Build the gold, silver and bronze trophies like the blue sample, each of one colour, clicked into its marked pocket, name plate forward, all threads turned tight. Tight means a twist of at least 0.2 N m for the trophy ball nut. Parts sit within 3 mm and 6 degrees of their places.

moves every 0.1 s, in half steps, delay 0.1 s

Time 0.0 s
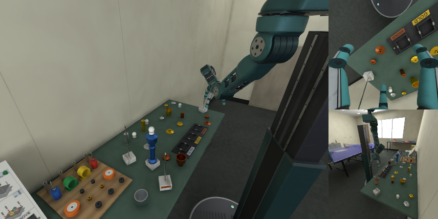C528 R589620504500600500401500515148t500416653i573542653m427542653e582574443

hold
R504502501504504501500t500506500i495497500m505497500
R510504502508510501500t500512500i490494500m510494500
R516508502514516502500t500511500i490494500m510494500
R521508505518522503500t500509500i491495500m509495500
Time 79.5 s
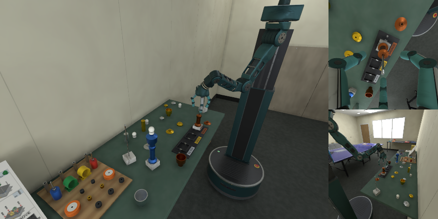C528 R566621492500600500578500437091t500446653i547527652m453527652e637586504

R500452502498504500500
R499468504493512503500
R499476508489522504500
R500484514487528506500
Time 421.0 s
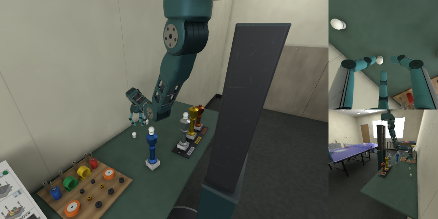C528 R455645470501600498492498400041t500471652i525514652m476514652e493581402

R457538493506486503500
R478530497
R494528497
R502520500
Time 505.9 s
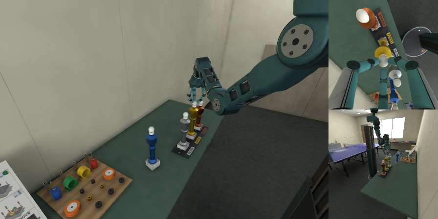C528 R549597465500600500503500400024t500480652i518510653m482510653e564567389

hold
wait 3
R500514500
R500526500500506500500
R500524498498544500500
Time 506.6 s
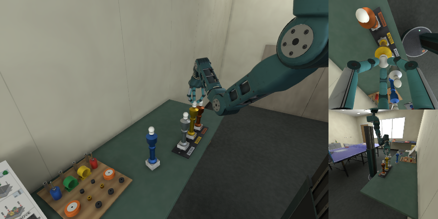C528 R549599465500600500502500400023t500480652i517510653m483510653e564567389

R498512498498586500500
R498506500500608500500t500501500m502499499
R498504500500612498500t500503500i498499499m503498498
R498504500500612498500t500504500i496498499m504498498
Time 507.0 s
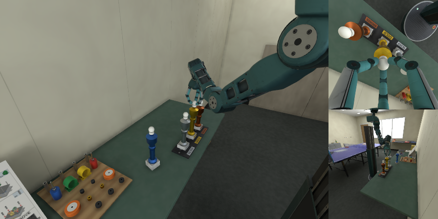C528 R549600465499600500446500416025t500479653i518511653m482510653e560565390

R498504500498614500500t500505499m505497498
R498504500498614500500i495497498
R498502500498606500500
R500490500500568498500
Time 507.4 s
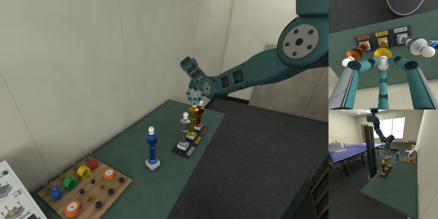C528 R549600465499600500402500480025t500480653i518510653m482510652e555553399

R500478500500520498500
R498480500500460500500t500501499i499499500m501500500
R498490498500414502500t500499499
R501498496498394500500t500497499
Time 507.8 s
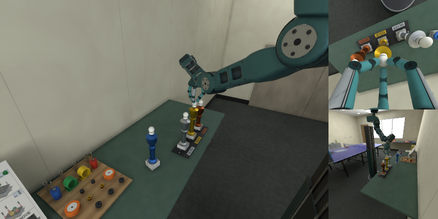C528 R549597465500600500402500480020t500482652i516509652m485509652e554549402

R502500498500390498500
R502500500500388500500t500500501
R502502500500388500500t500501501
R502500500502388500500
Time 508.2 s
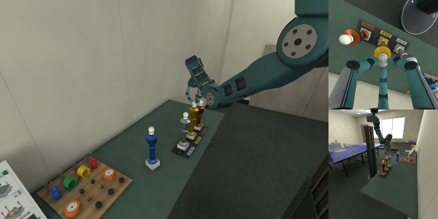C528 R549597465500600499446499416023t500479652i517510653m484509652e558562393

R502502498502398500500
R502514498500434500500
R500526500500482500500
R500522500500540500500
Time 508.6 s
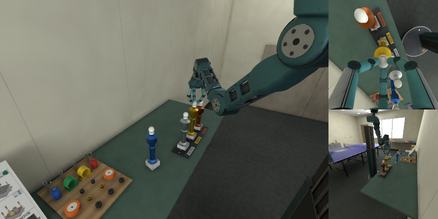C528 R549599465500600500502500400022t500480653i517510653m483510652e564567389

R498512500498586500500i500500499
R498508500498608500500t500501499
R498506500500614500500t500502499i499499498m502499500
R500504500500614500500t500503498i497498498m503498499
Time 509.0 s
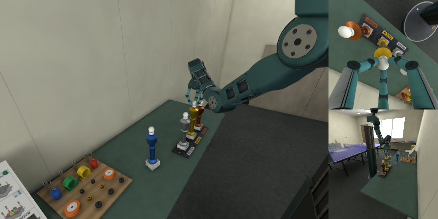C528 R549600465499600500447500415025t500479653i518511652m482510653e560565390

R500504500498614498500t500504499i496498499
R498504498498614498500t500505499i494497499m504498499
R498500498498608498500
R500488498498570498500t500501500i498499500m501500499
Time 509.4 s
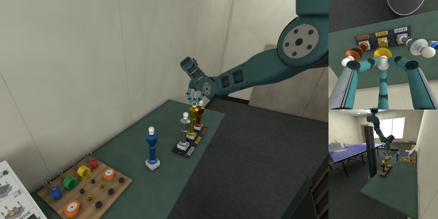C528 R549600465499600500402499479025t500480653i518510652m482510653e555553399

R500478500498520498500t500502500
R498480500500462498500t500502499i497498499m502499498
R498490498502416500500
R501498494500394500500i499499500m500500501
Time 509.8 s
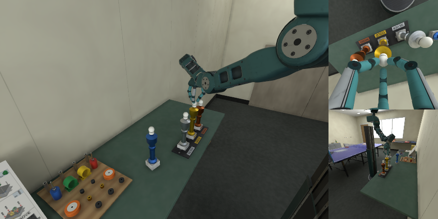C528 R549597465500600500402500480021t500481652i516509652m484509652e554548402

R502498498500390500500t500499500i501501500
R502500500500390500500
R502502500500388500500
R502502500500388500500
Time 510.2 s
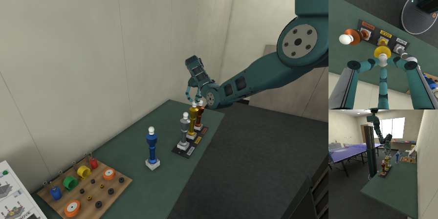C528 R549597465500600499446499416022t500480652i516510652m483510653e558562393

R502502500502396500500
R502512500502434500500
R502524498500482500500
R500522498500540500500
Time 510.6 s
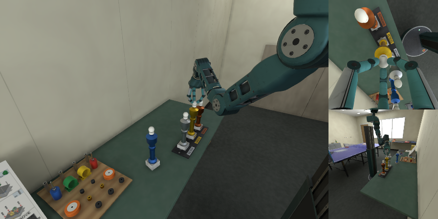C528 R549599465500600500502500400023t500480652i517510652m483510653e564567389

R498512500500586500500
R498506500498608500500m501499499
R498506500498614500500t500503500i498499500m502499498
R500506500500614498500t500504500i497498500m503498497
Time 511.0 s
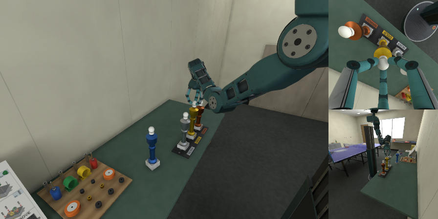C528 R549600465499600500447499415025t500479653i518510653m482510653e560565390

R500504500500614498500t500505500i496498500
R498504500498614500500t500506499i495497499m504497498
R498502500498608500500
R500490498498570498500
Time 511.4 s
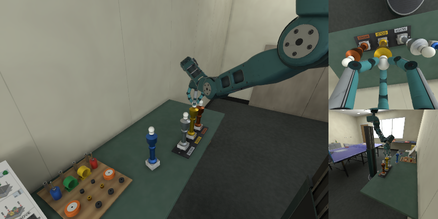C528 R549600465499600500402499479024t500480654i518511654m482510651e555553399

R498480498498522498500
R498480500500462498500
R498488500500416500500t500498498i499500498m499500502
R501496496500392500500t500496497i500500497
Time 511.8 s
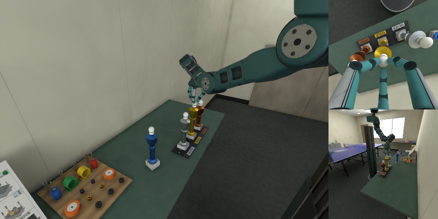C528 R549597465500600500402500480018t500483653i516509653m485508650e554549402

R500500498500388500500t500494498i502501498m498501502
R502502500500390500500t500498500i502501500
R502502500500390500500t500501502i501501502
R502500500502388500500
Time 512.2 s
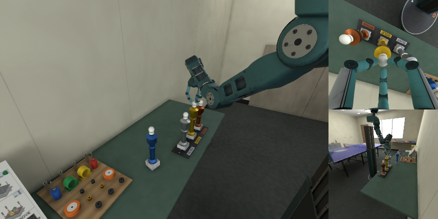C528 R549597465500600499446499416024t500478651i517510651m483510653e558561393

R502500498502396500500t500502501
R502498498502434500500
R500500498500474500500
R500500502
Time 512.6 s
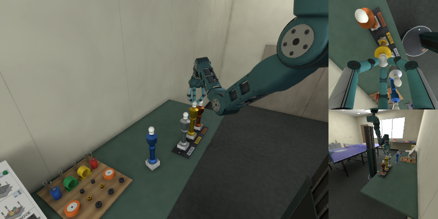C528 R549597465500600501502501400023t500480652i517510653m483510653e564567389

hold
R500502500
R500514498
R500526498500508500500
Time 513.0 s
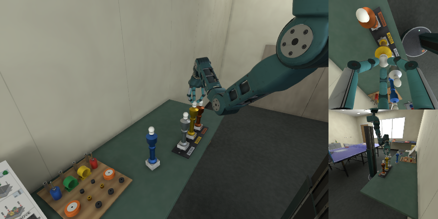C528 R549598465500600500503500400023t500480652i517510653m483510653e564567389

R500522498500544500500
R500510498498584500500m500500499
R498506500498608500500i498499499m501499498
R498506502500612498500t500503499i497498499m502499498
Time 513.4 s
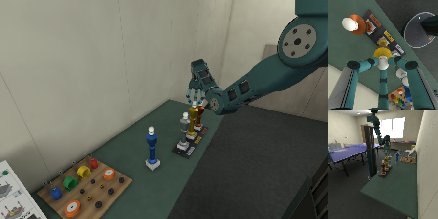C528 R549600465499600500464500407026t500479653i518510653m482510653e562566389

R498504500500612498500t500505499i496498499m503498499
R500504500500614500500t500506498i495497498m504498499
R498504500498614500500t500506498i494497498m505497500
R498502500498606500500
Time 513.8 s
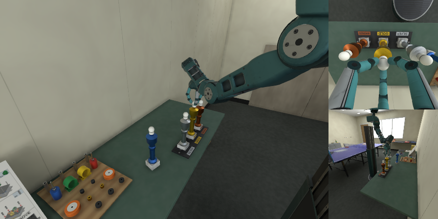C528 R549601465499600501408499461025t500480653i518510653m482510652e556557396

R498490500498568498500
R500478500498520498500t500501499i499499499m501499499
R498480500500460500500t500501499i498499499m502499498
R498488498500414502500t500501499m501499497
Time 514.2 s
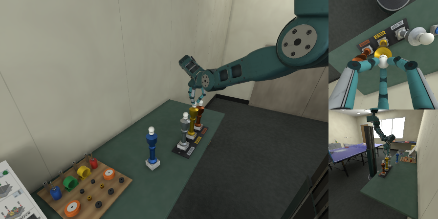C528 R549598465500600500400500496022t500481652i517510652m484509653e553546403

R501498496500392500500t500499500m499500500
R502498498500390500500i500500501
R502500500500390500500t500499501i501501501
R502502500500388500500
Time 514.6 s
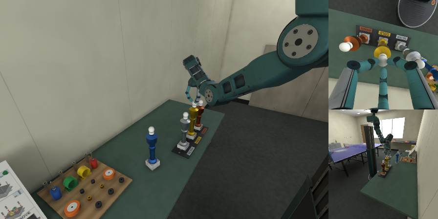C528 R549597465500600499430499428022t500480652i516509652m483510652e557559395

R502502500502388500500
R502502498502396500500
R502514498502434500500
R502526498500482500500
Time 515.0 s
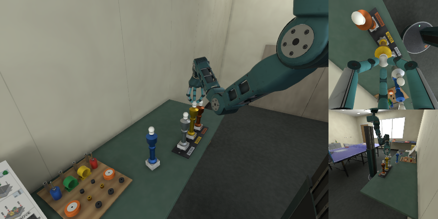C528 R549598465500600500498500400023t500480653i517510653m483510652e563566389

R500520500500540500500
R498512500498586500500i500500499
R498508500498608500500t500502499i499499498
R498506500498614500500t500504498i498499498m502499500
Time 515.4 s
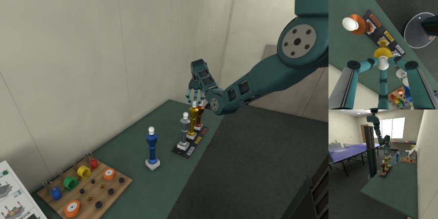C528 R549600465499600500464500407025t500479653i518511653m482510652e562566389

R500504500500614498500t500505498i496498498m503498500
R500504500500614498500i495497499m504498500
R498502498498614498500t500505499i493496499
R498500498498608498500
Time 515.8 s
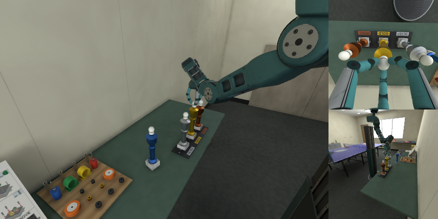C528 R549601465499600501408499460025t500480652i518511652m482510653e556557396

R500490500498570498500
R500478500498520498500
R498478500500462500500
R498488498500416500500t500499500i500500499m500500498
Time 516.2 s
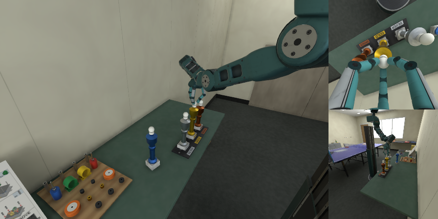C528 R549598465500600500400500495020t500482652i516510653m484509653e554546403

R501498496500392500500t500495501i502501499m498501499
R502500498500388500500t500493501i504502500m498501500
R502502500502390500500t500498500
R502502500502390500500t500501500i501500501
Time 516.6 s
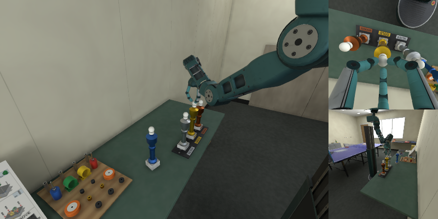C528 R549597465500600499431499428024t500478653i517510652m483510652e557559395

R502500500500390500500t500503500
R502502500500396500500
R502514500502432500500
R500526498502482500500
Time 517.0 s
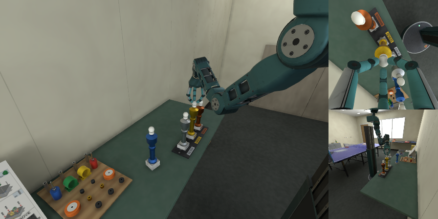C528 R549598465500600500498500400023t500480653i518510653m483510652e563566390

R500520498500540500500
R498510498498586500500i499499500
R498506500498608500500t500501499i498499499
R498506500498614500500t500503498i497498498m502499499
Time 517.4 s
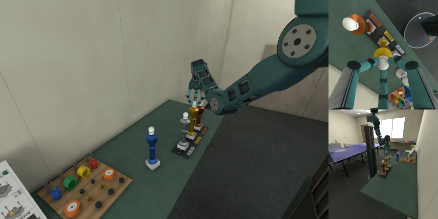C528 R549600465500600500464500407026t500479653i518511653m482510653e562566389

R500504500498614500500t500504498i495497498m503498499
R500504500500614498500t500505498i494497498
R498504500498614498500t500506498i493496498m504498499
R500500500498608498500
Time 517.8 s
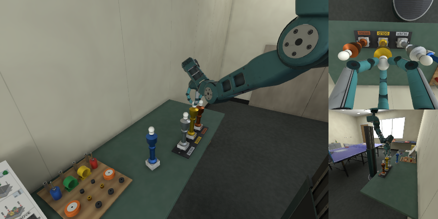C528 R549601465499600500408499460025t500479652i518510653m482510653e556557396

R500488500498570498500
R500478500500522498500
R498480500500460500500
R498488498500414500500t500499501i501500500m500500499
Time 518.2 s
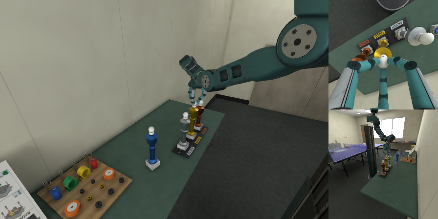C528 R549598465500600500400500496020t500482652i516509653m484509652e554546403

R501498496500392498500t500496503i503502500m498501501
R502500498500390498500t500494503i505503501m498501501
R502500500500390500500t500498500i502501500
R502500502500388500500t500501499
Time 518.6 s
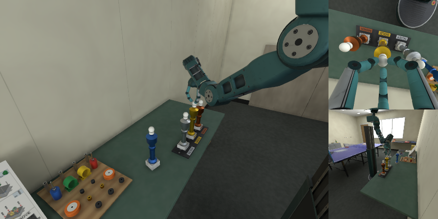C528 R549597465500600500430500428024t500478654i518510652m483510653e556559394

R502500500500388500500i499499500
R502500498502396500500
R502500498502434500500
hold
